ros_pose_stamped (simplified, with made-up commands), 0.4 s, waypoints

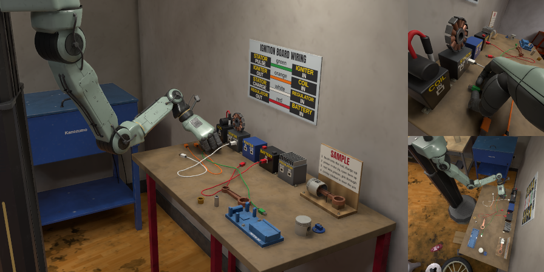R 611 290 0, 39 14 -91, 41 -91 3, 8, tips 23 37 128, 24 76 130, 8 52 89, -13 48 80. Base. Camera 217 -1505 734, 18 92 -35, 98 -19 0
pose: {position: {x: 0.6111, y: 0.2897, z: 0.0000}, orientation: {x: -0.956, y: -0.205, z: -0.208, w: 0.030}}
gripper: {position: 0.0082}
thumb: {thumb_x: 0.0226, thumb_y: 0.0368, thumb_z: 0.1283}
index: {index_x: 0.0235, index_y: 0.0758, index_z: 0.1305}
middle: {middle_x: 0.0078, middle_y: 0.0524, middle_z: 0.0894}
ring: {ring_x: -0.0134, ring_y: 0.0483, ring_z: 0.0796}
base: {forward: 0.0000, left: 0.0000, turn_left: 0.000}

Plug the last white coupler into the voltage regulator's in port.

pose: {position: {x: 0.6106, y: 0.2903, z: -0.0029}, orientation: {x: -0.956, y: -0.205, z: -0.208, w: 0.030}}
gripper: {position: 0.0083}
thumb: {thumb_x: 0.0225, thumb_y: 0.0360, thumb_z: 0.1288}
index: {index_x: 0.0236, index_y: 0.0753, index_z: 0.1301}
middle: {middle_x: 0.0078, middle_y: 0.0527, middle_z: 0.0885}
ring: {ring_x: -0.0134, ring_y: 0.0483, ring_z: 0.0798}
